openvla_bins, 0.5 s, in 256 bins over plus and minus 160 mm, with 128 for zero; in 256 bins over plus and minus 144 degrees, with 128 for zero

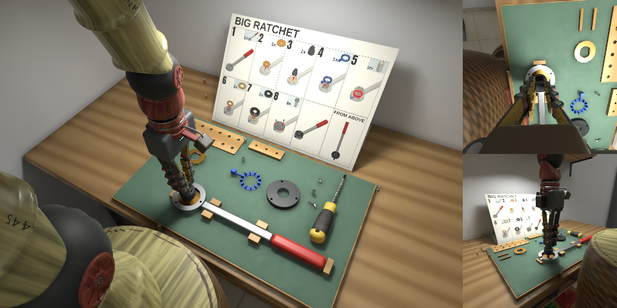R -103 60 704, 6 66 75, 52 -66 55, 18. Camera 654, -6 -66 -75

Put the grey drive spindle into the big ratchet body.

129 134 135 128 128 128 19
